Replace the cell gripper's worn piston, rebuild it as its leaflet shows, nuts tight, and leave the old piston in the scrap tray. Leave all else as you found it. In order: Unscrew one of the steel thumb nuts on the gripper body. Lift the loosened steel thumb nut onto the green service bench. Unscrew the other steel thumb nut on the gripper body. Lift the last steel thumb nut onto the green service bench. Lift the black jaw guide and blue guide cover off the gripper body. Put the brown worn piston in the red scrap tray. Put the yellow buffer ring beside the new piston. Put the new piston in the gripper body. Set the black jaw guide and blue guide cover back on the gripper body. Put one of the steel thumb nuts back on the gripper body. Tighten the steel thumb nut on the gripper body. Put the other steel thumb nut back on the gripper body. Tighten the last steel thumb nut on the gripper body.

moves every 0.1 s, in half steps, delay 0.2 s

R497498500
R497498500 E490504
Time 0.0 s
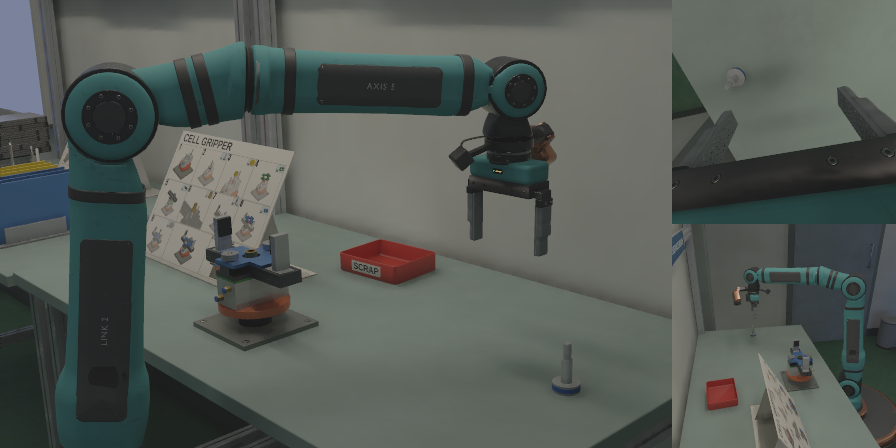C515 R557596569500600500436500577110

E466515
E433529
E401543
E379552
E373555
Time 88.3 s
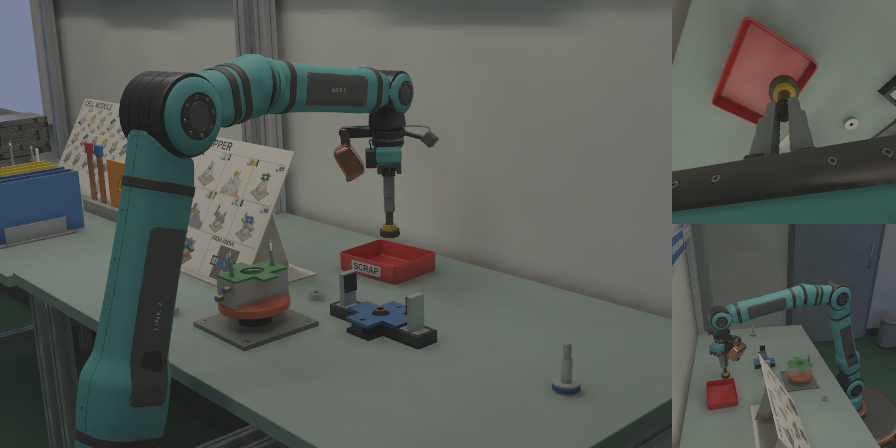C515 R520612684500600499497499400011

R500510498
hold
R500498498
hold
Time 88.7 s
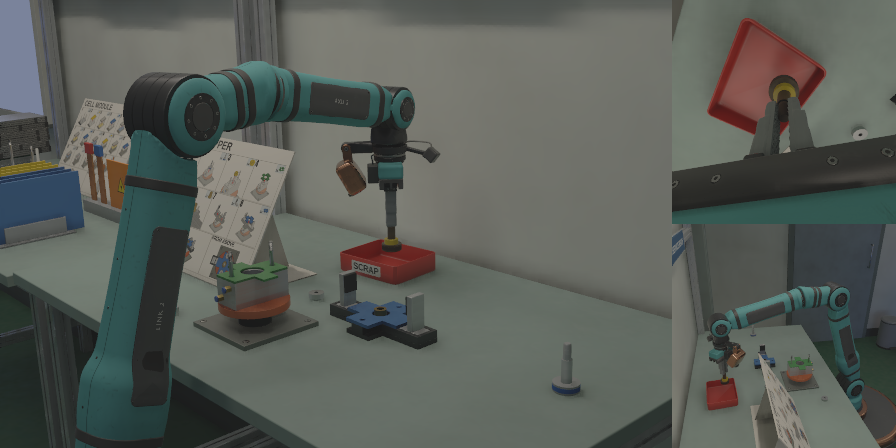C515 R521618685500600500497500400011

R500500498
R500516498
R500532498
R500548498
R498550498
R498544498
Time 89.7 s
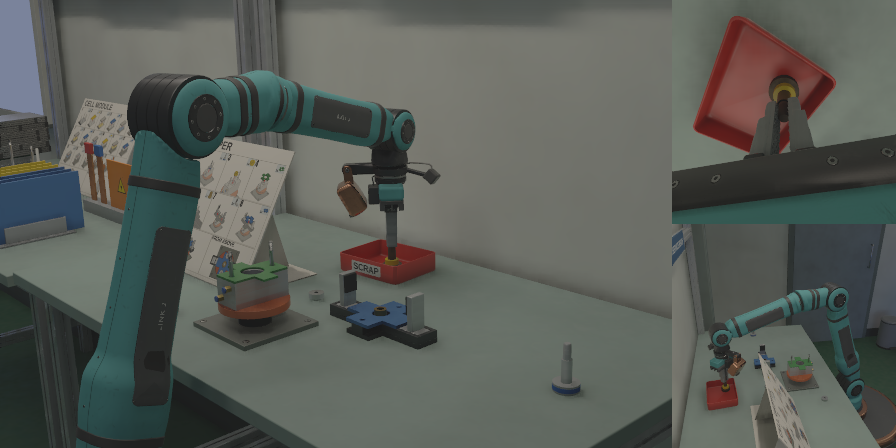C515 R521628685500600499497499400011

hold
hold
R500498498502500500527
hold
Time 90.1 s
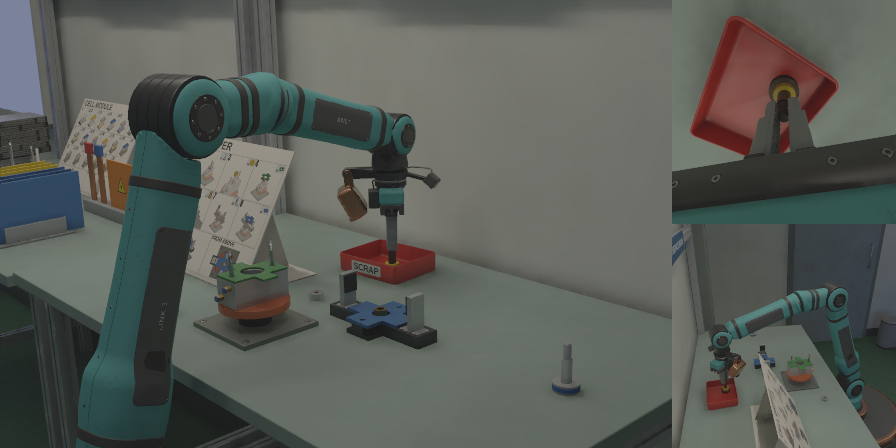C515 R521630685500600500497500400011

hold
hold
R498500498
R498510498
R498524498
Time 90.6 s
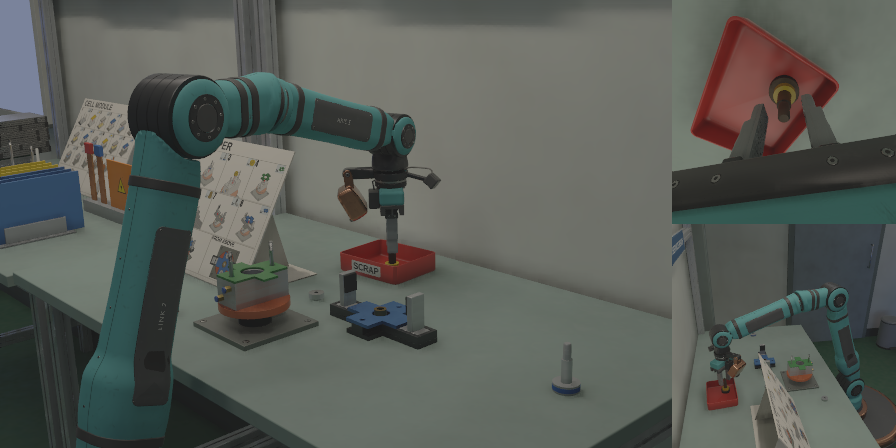C515 R521631685500600500497500400038

R500534498
R500538500
R500530498
R500522498
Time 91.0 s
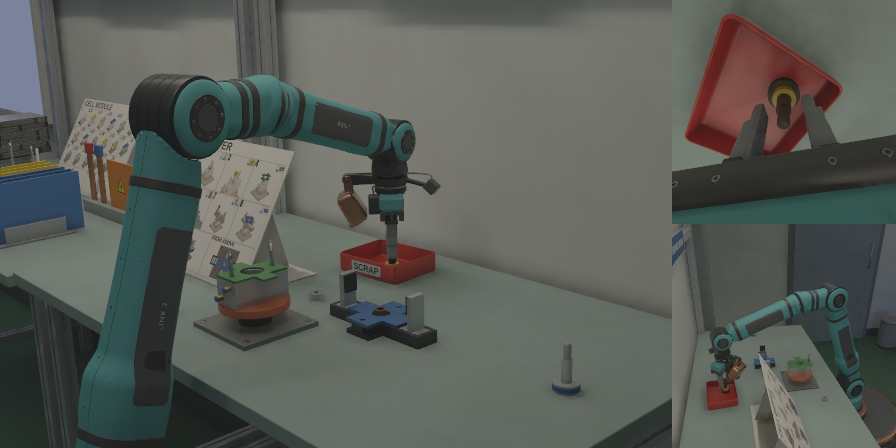C515 R521634685500600500497500400038

R500510498
R500504498
R498500498
R498498498500500500462
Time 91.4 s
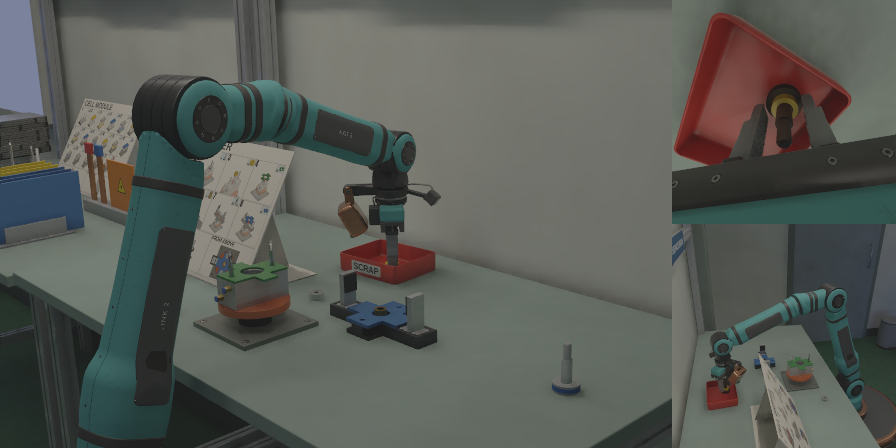C515 R521639685500600500497500400038

hold
hold
R500498498
hold
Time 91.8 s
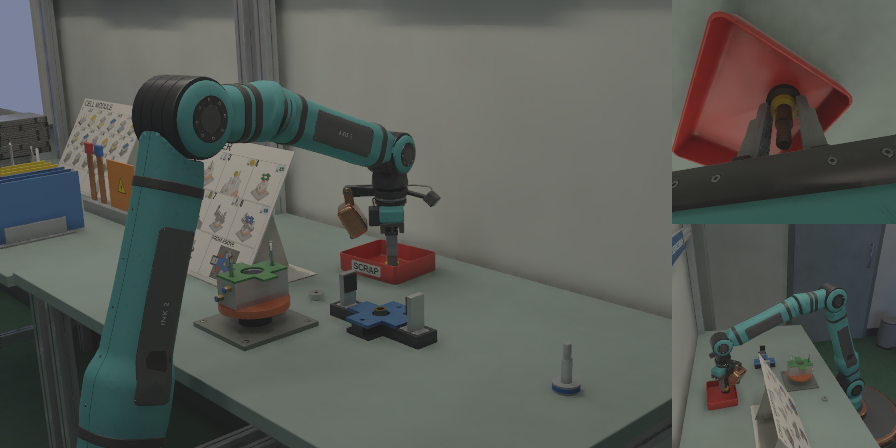C515 R521640685500600500497500400027

hold
R500480498
R500462498
R500442498
R500434498
R498428498
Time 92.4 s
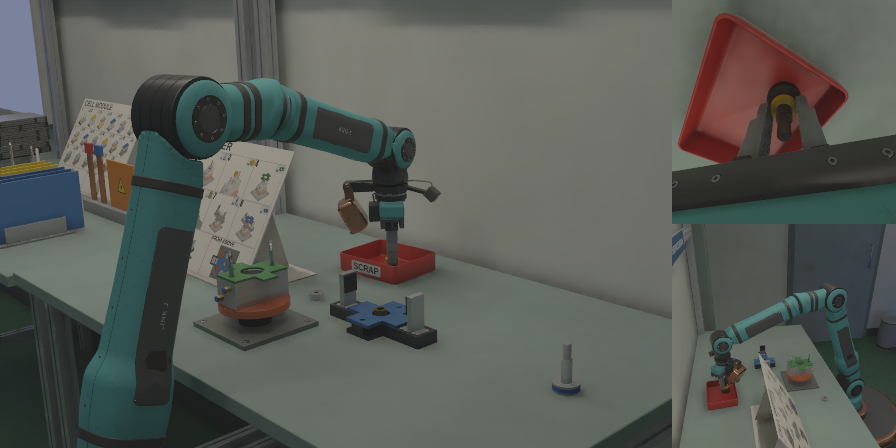C515 R521636685500600500497500400027

R500426496
R504430486
R511438472
R524448435
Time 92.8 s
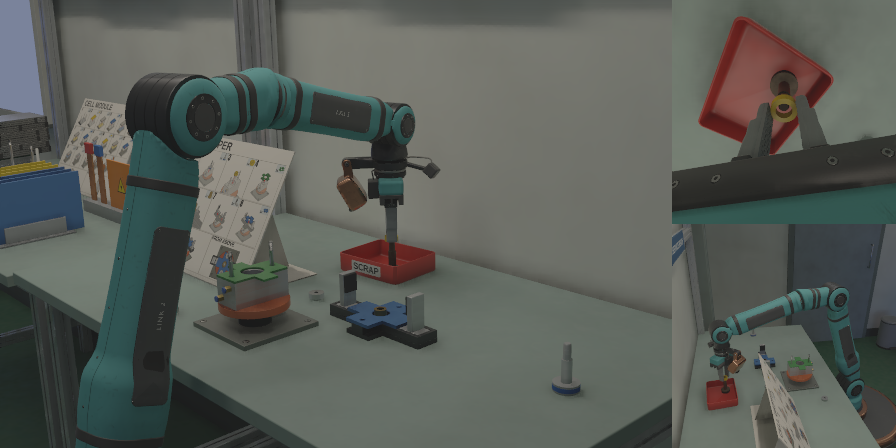C515 R521624685500600500497500400027

R537458399500502500500
R549468371500506500500
R554478358498508500500
R556486354498510498500
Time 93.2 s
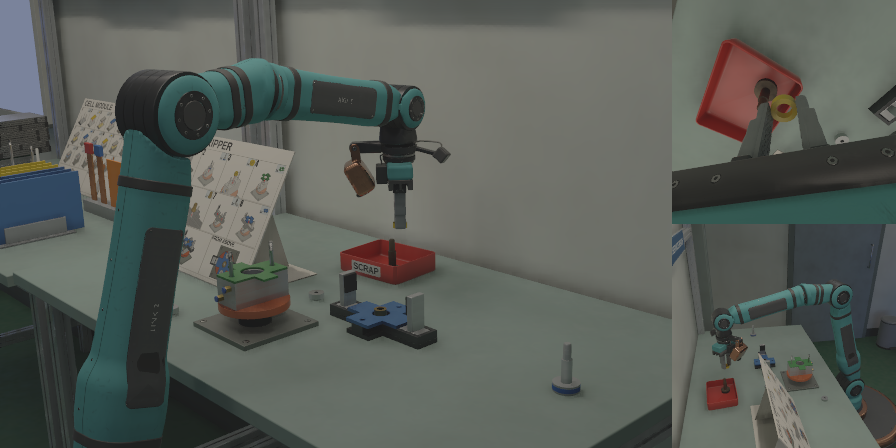C515 R526615673500600501497501400027

R556490353498510498500
R554492352498510498500
R556496353498508500500
R556498354498508500500
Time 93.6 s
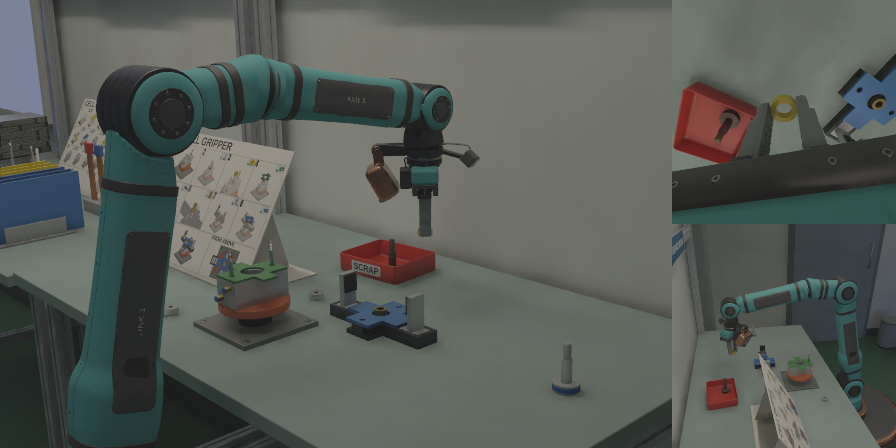C515 R534613651500600501492501400027

R556500353498510500500
R555500352498510498500
R555502353498510498500
R555504354498510498500
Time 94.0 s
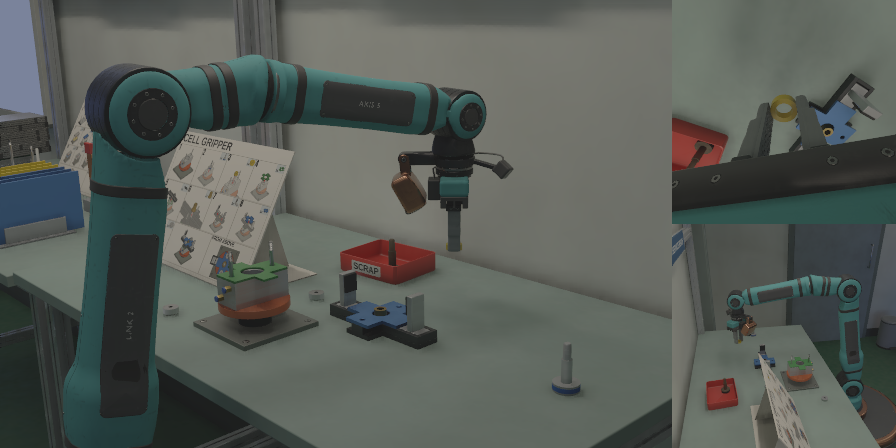C515 R546613622500600501486500401027

R555506353500510498500
R557508354500510498500
R557508354498508500500
R557510355498508500500
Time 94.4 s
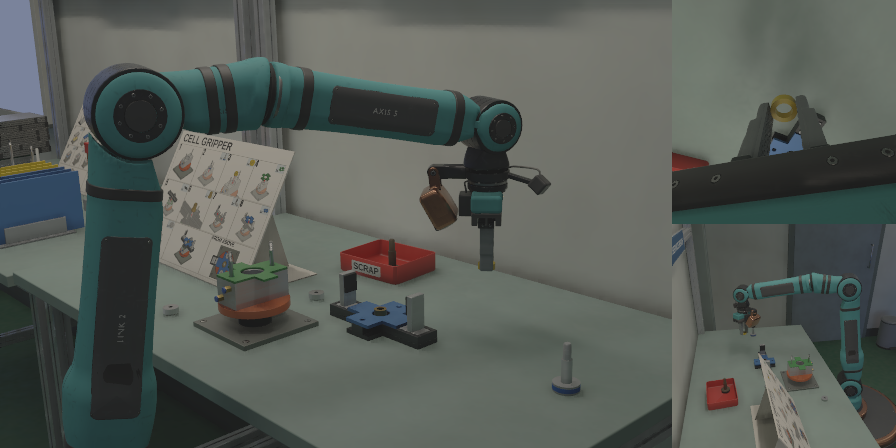C515 R556614596500600501480501402027

R555512354498510498500
R554516354498510499500
R553518359498508499500
R546522378
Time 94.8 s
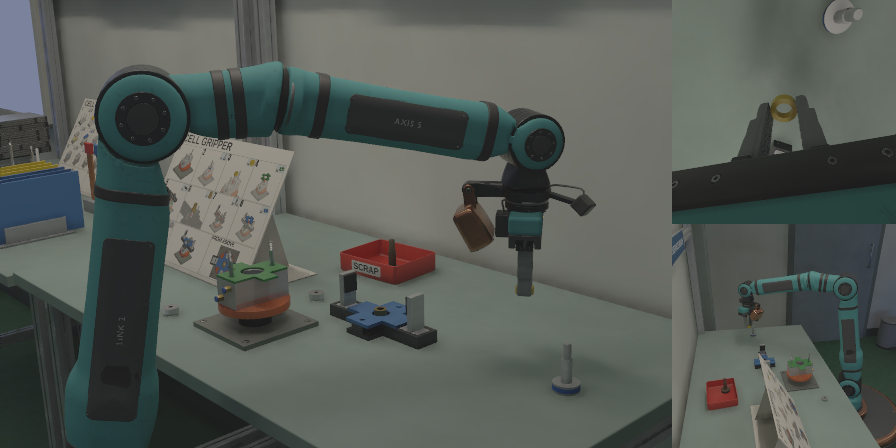C515 R566616571500600501475501403027

R536524400
R522528438
R512526469
R502518491
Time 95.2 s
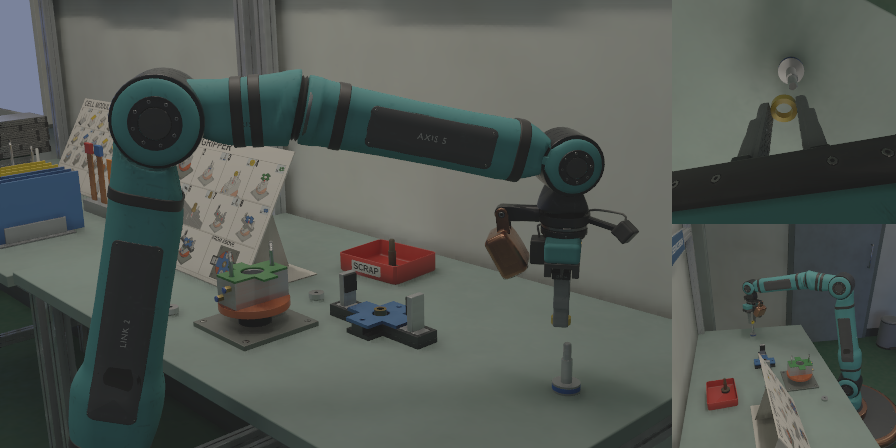C515 R574620550500600501472501404027

hold
hold
hold
hold
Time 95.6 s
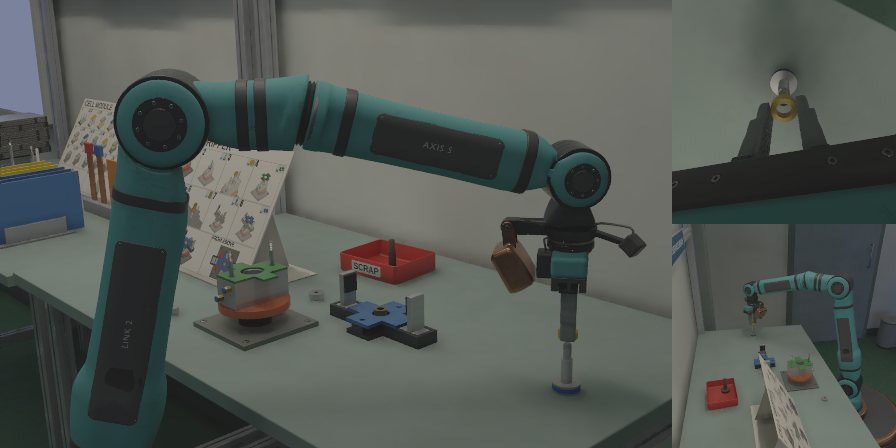C515 R575623548500600500472500404027

hold
R499496502
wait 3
R496498501
hold
R498500499
R498504499
R498508499
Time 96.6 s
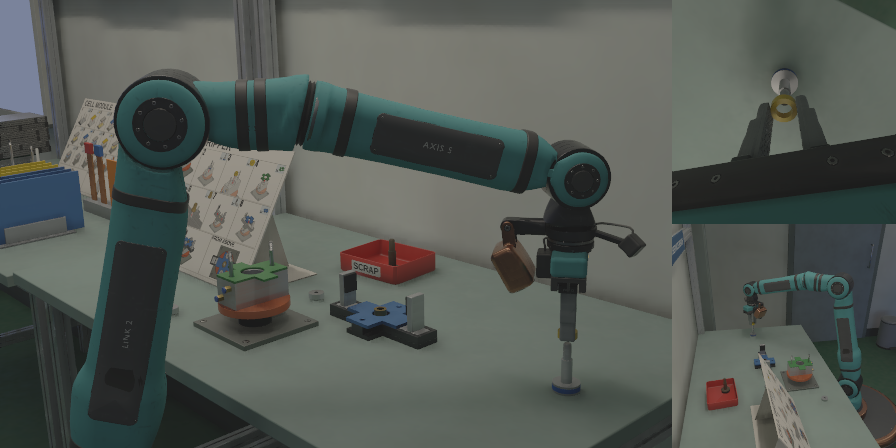C515 R575623548500600500472500404027

R498510501
R498510501
R498510501
R496510501
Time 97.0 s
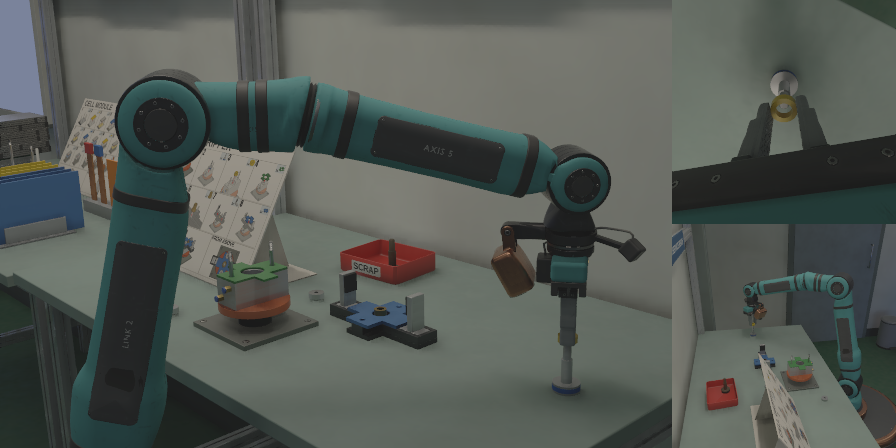C515 R575625548500600500472500404027

R496510501
R498510501
R498510501
R498512501
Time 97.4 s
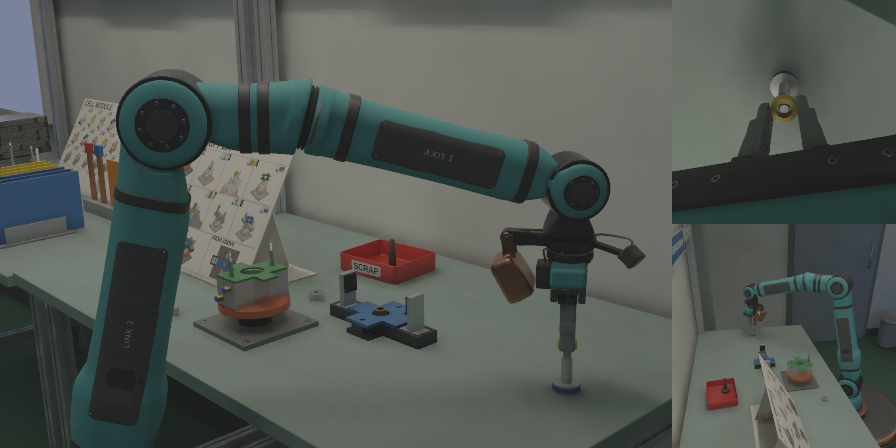C515 R574628548500600500472500404027

R498512499
R498512499
R498510499
R496510501
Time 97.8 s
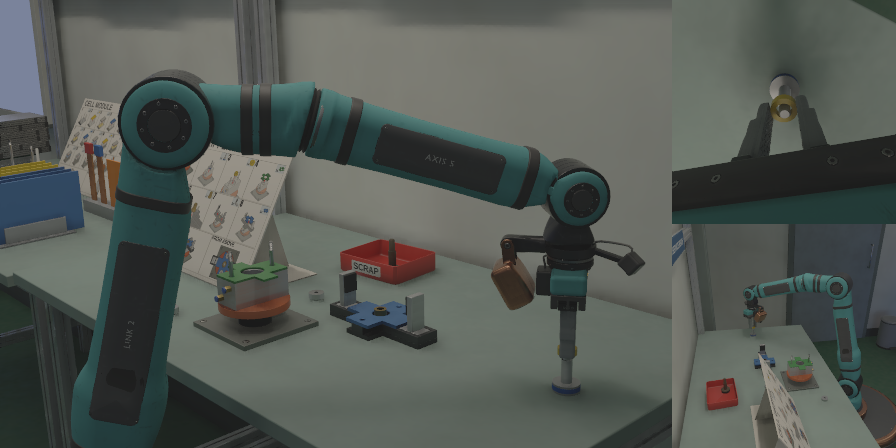C515 R575630548500600500472500404027

R498510501
R498510501
R498510501
R498510501
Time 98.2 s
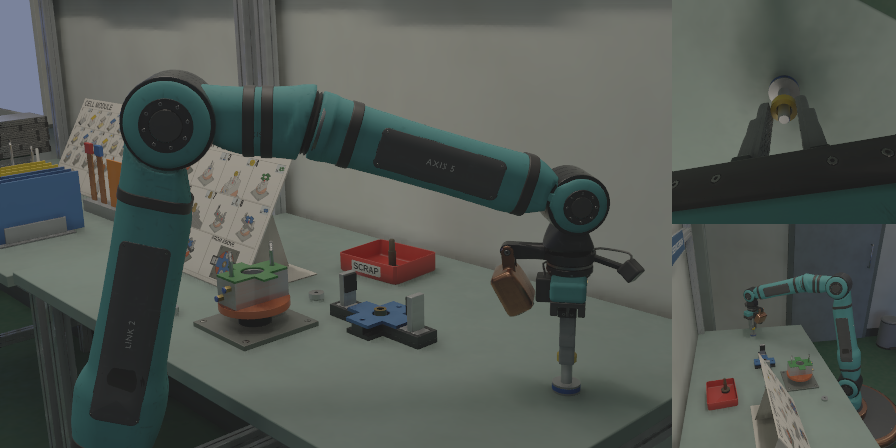C515 R575633548500600500472500404027

R496510501
R496510501
R496510501
R498510501
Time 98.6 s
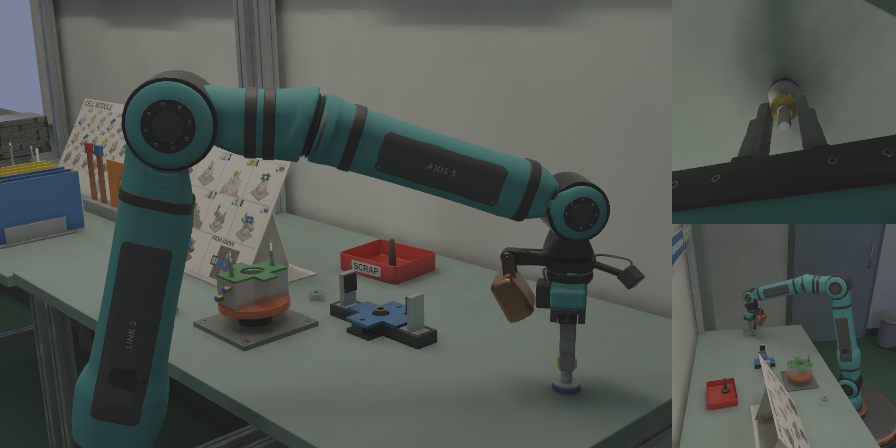C515 R575635548500600500472500404027

R498510501
R498510499
R498510499
R498510501
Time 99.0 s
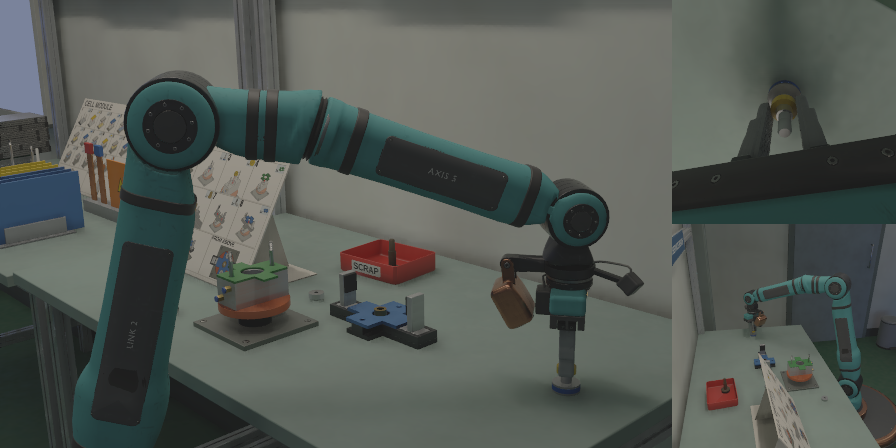C515 R575637548500600500472500404027

R498510501
R498510501
R498510499
R498510501
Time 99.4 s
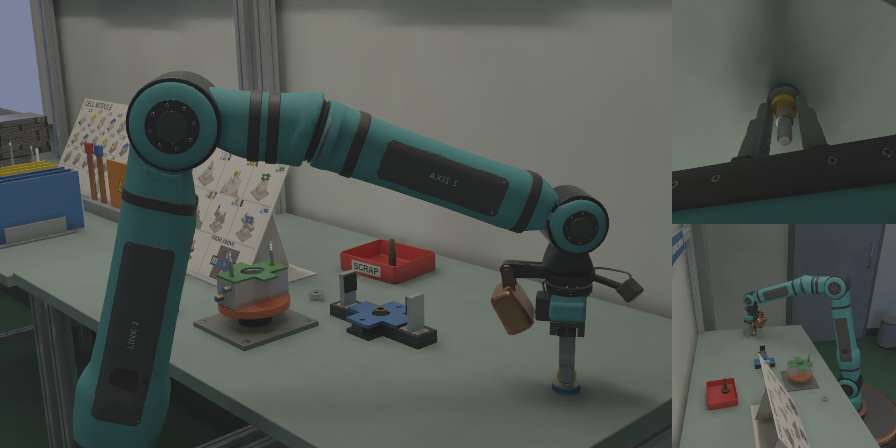C515 R575640548500600500472500404027

R498506501
R498498501
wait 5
R496498501500500500510
hold
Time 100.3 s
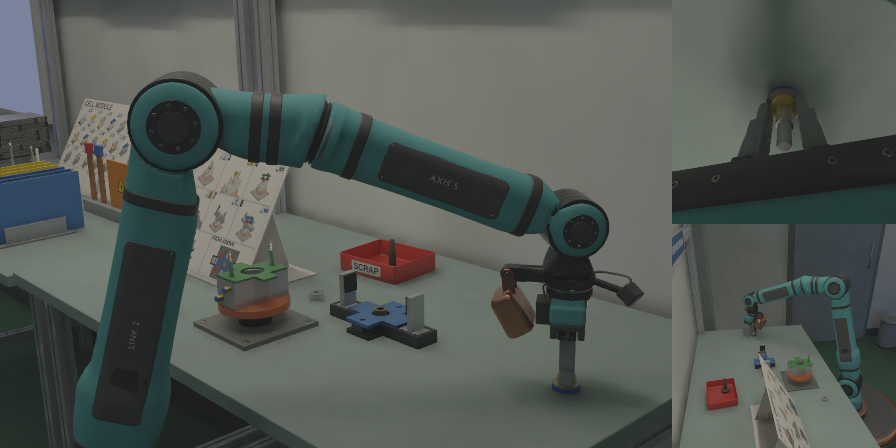C515 R575641548500600500472500404027

hold
hold
R498492501
R498474501
R498456501
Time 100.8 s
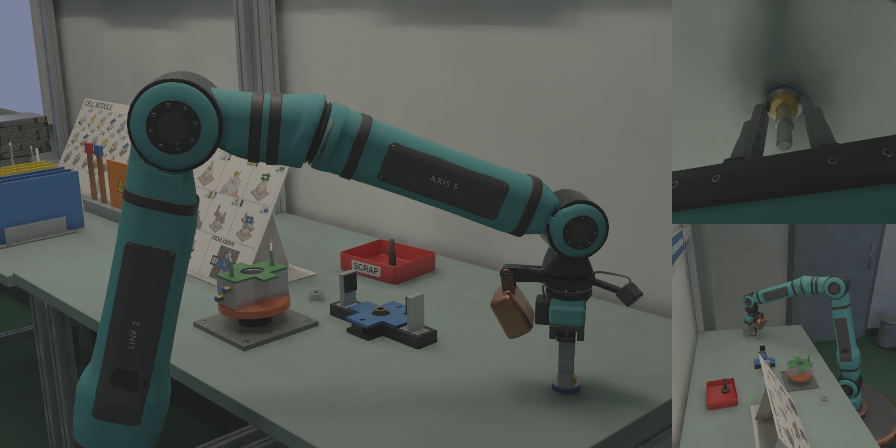C515 R574641548500600500472500404037

R498448499
R498452499
R498468501
R498484501
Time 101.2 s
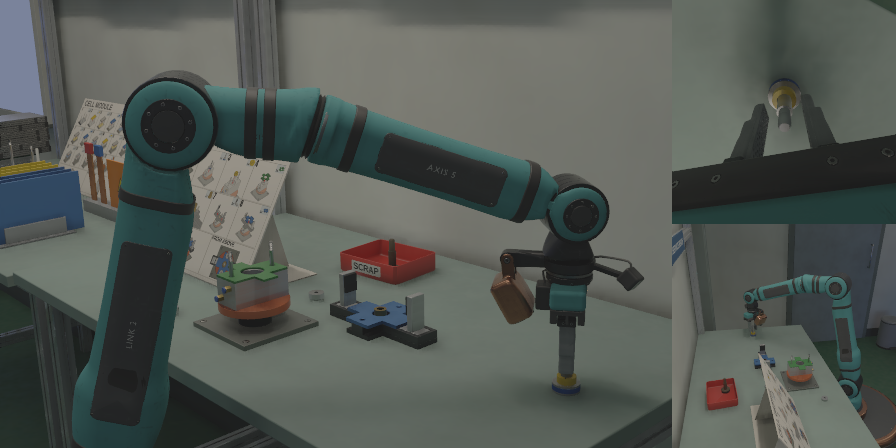C515 R575634548500600500472500404037

hold
R498498501500500500463
hold
hold
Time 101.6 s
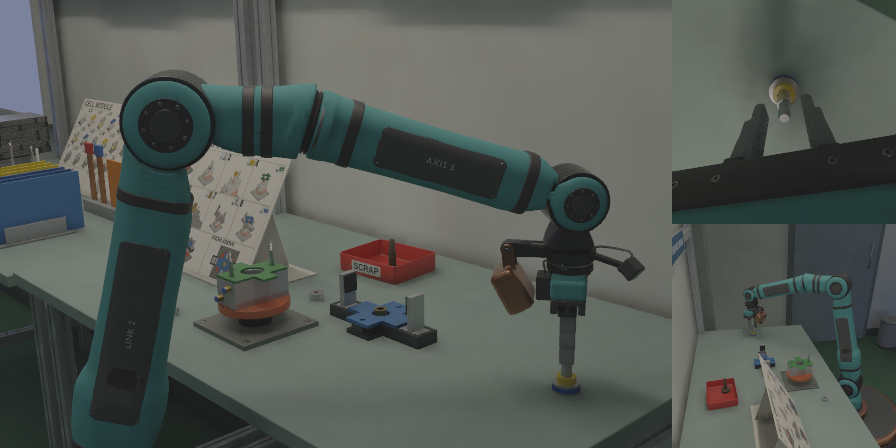C515 R575632548500600500472500404036

hold
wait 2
R498480501
R492462502
R471444515
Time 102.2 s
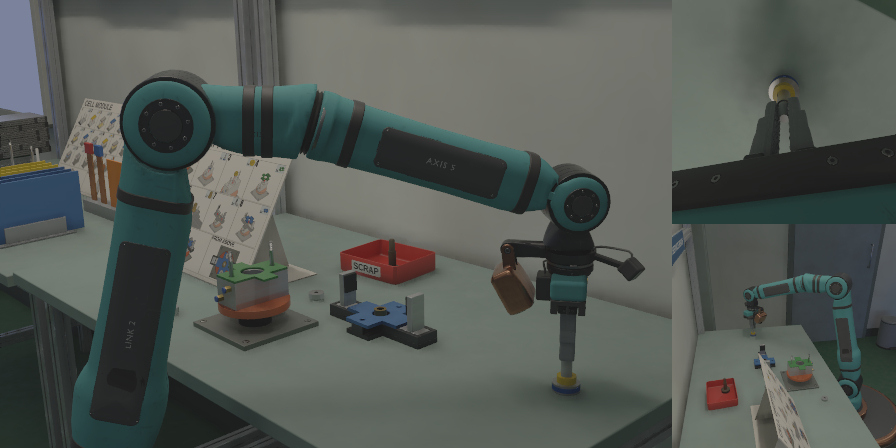C515 R575632548500600500472500404011

R445436533
R413436552
R390440567
R374448576
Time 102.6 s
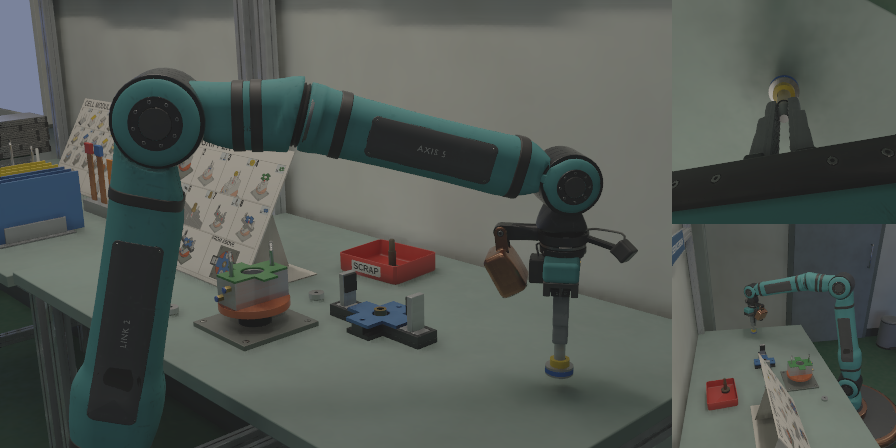C515 R571624551500600500472500404011

R369454580
R368460582
R366462583
R366466583
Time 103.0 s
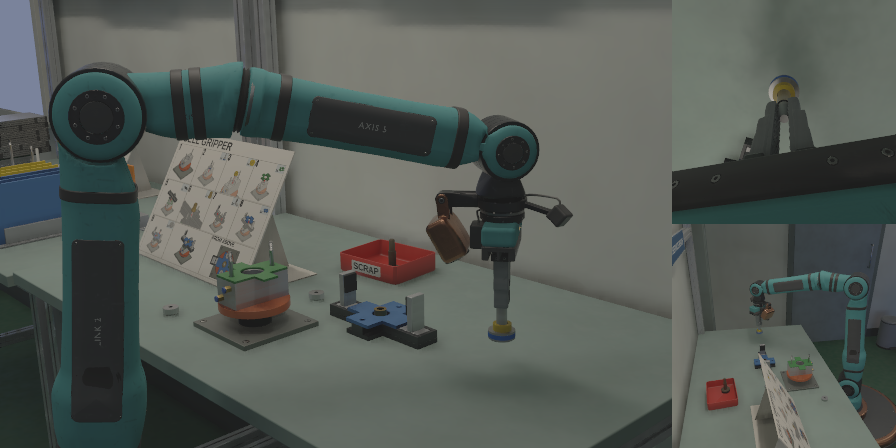C515 R551615563501600500472500404011

R364468583
R366470583
R364470583
R366472583
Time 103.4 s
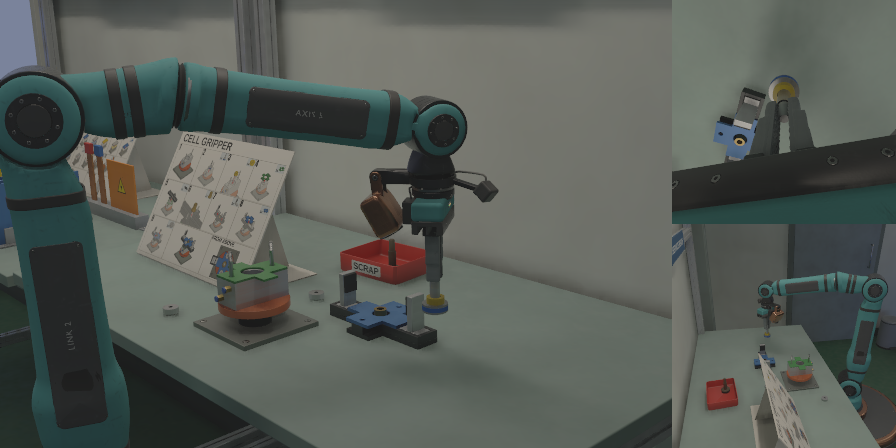C515 R527609578501600499472500404011

R363474582
R366476583
R364478584
R364480583
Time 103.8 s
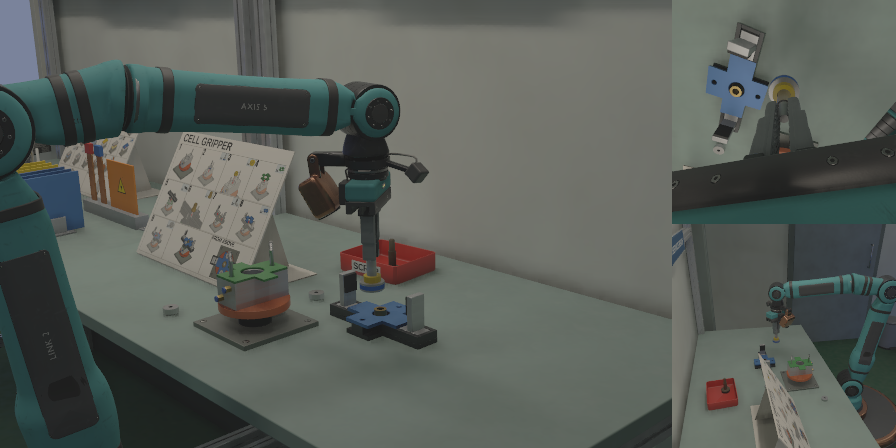C515 R504605593501600499472500404011

R364482583
R364484583
R367490580
R383498572
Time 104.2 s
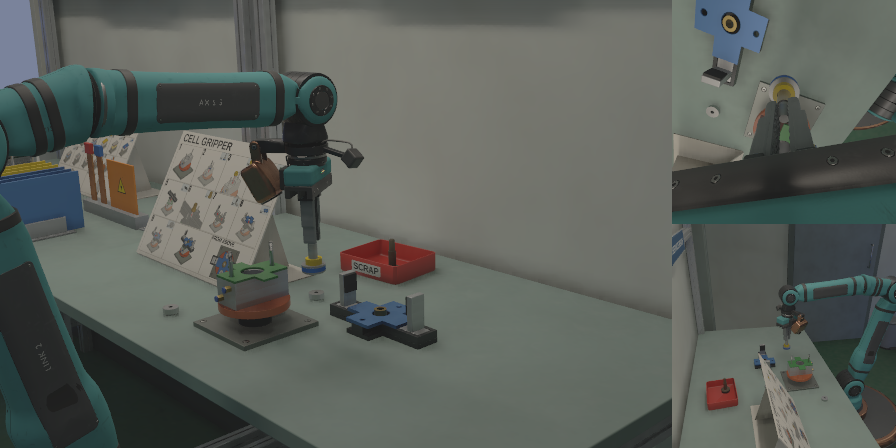C515 R483602605501600499472500404011

R406506557
R440514536
R470518517
R489514505
